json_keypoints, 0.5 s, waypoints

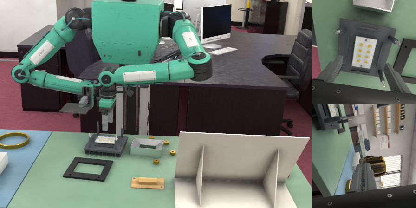R 301 -171 125, 100 0 0, 0 1 100, 4. L 482 -2 117, 1 -1 -100, 100 0 1, 84. Base. Camera 2004 375 805, -93 -11 -35, -13 99 4
{"right": {"points": [181.3, -170.9, 124.8, 301.3, -170.6, 112.7, 301.3, -170.5, 136.7]}, "left": {"points": [481.4, -0.6, 236.7, 534.4, -1.5, 117.1, 430.1, -1.6, 116.4]}, "base": [0.0, 0.0, 0.000]}

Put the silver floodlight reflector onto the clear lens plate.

{"right": {"points": [181.5, -170.3, 124.9, 301.5, -169.8, 114.7, 301.5, -169.7, 135.1]}, "left": {"points": [483.9, 91.3, 247.5, 548.0, 91.2, 127.1, 418.2, 90.5, 127.9]}, "base": [0.3, -0.2, 0.000]}
